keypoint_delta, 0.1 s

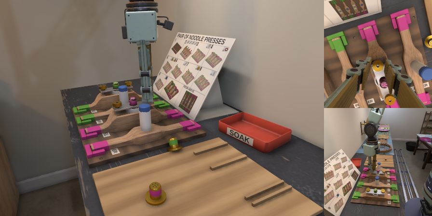R -54 229 708, 0 100 0, -2 0 -100, 35. Camera 329, -1 37 93, 100 3 0

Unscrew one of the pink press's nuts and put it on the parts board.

R500500500518500497482500504
